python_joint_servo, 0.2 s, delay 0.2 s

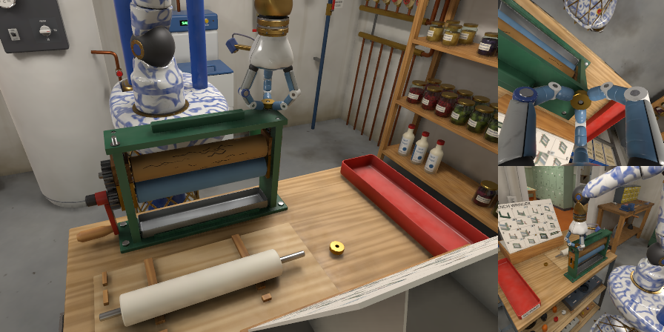R joints -32 9 -5 113 1 58 -70, 397 175 240, 0 -1 -100, -12 99 -1, 23, tips 0 -20 132, 17 9 132, -17 9 132. Torso joints 585. Base. Camera 987 -125 519, -77 34 -54, 39 92 2
arm.servo_j([-0.567, 0.152, -0.094, 1.977, 0.011, 1.016, -1.220])
arm.gripper.move(0.023)
arm.move_thumb(0.000, -0.020, 0.132)
arm.move_index(0.017, 0.009, 0.132)
arm.move_middle(-0.017, 0.009, 0.132)
torso.move(0.585)
base.move(0.000, 0.000, 0.000)

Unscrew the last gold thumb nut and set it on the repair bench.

arm.servo_j([-0.517, 0.149, -0.039, 1.979, 0.001, 1.014, -2.066])
arm.gripper.move(0.008)
arm.move_thumb(0.000, -0.009, 0.126)
arm.move_index(0.000, 0.000, 0.120)
arm.move_middle(-0.001, 0.001, 0.120)
